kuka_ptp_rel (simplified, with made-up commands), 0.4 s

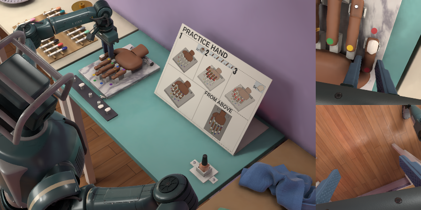R joints 117 28 68 110 65 90 38, 57 -589 950, 0 0 -100, 0 100 0, 110. L joints 93 80 -89 81 -91 94 -163, 425 545 841, 0 1 -100, -26 97 1, 27. Torso joints 250. Base. Camera 32 -912 2045, 27 65 -72, 91 -41 -3

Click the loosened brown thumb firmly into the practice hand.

L: PTP_REL {A1 -0.43, A2 0.05, A3 -0.12, A4 -0.09, A5 0.19, A6 -0.64, A7 -0.01}
L: GRIP(27.0)
